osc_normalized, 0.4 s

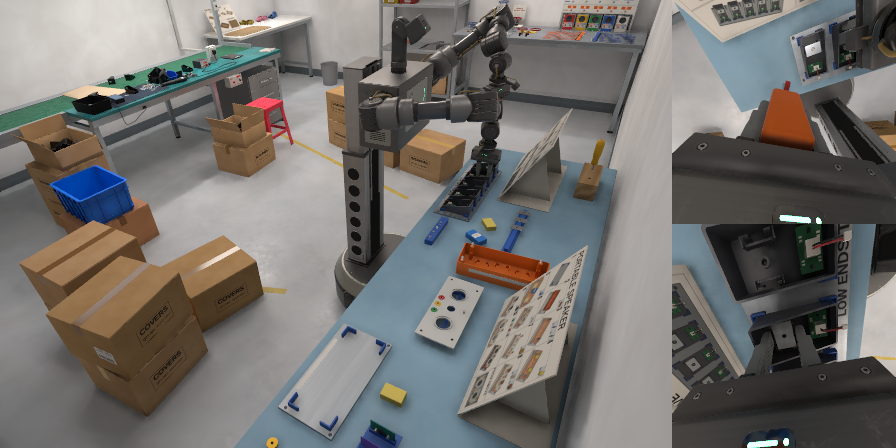R 429 53 39, 0 -1 -100, -100 3 0, 32. L 390 236 245, 0 0 -100, -55 -83 0, 42. Base. Camera 765 -1593 931, -46 68 -57, 85 52 -6

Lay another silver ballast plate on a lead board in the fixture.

[0.038, -0.070, 0.369, 0.000, 0.003, 0.090, 0.28, 0.000, 0.000, 0.000, 0.000, 0.000, 0.000, 0.42, 0.000, 0.000, 0.000]
